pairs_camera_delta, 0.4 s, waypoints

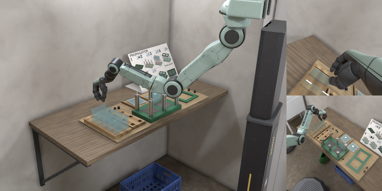R -250 16 2102, 1 91 42, -71 -29 64, 15, tips 19 39 149, 31 73 150, 8 73 150, -13 48 79. Base. Camera 1913, 0 -91 -41

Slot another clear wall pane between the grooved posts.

position x=-17 y=+54 z=+14 rotation rx=+1.9 ry=-0.9 rz=+0.8 grip=+1 thumb thumb_x=+0 thumb_y=+0 thumb_z=+0 index index_x=+0 index_y=-1 index_z=+0 middle middle_x=+0 middle_y=+0 middle_z=+0 ring ring_x=+0 ring_y=+0 ring_z=+0
